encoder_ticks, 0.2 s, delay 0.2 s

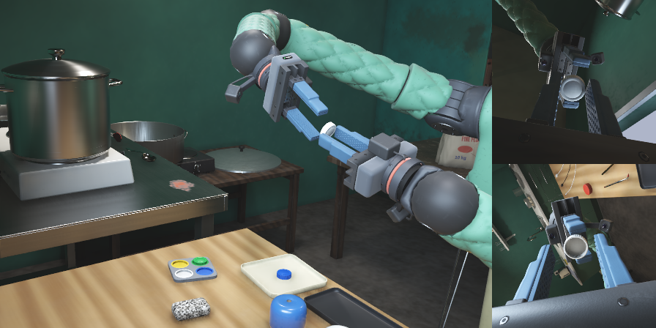R joints -58 129 64 99 162 -42 38, 825 -145 319, 17 88 -44, -26 -39 -88, 44. L joints 62 24 -48 94 140 -39 132, 820 -108 298, -5 -97 24, 97 -11 -23, 27. Torso joints 549. Camera 1543 401 507, -69 -67 -29, -71 71 4
1393,3515,2778,3176,3888,1575,2481,44,2753,2319,1501,3120,3637,1604,3545,27,549

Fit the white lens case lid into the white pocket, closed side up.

1423,3443,2767,3199,3876,1522,2480,44,2802,2298,1463,3052,3602,1485,3499,22,549
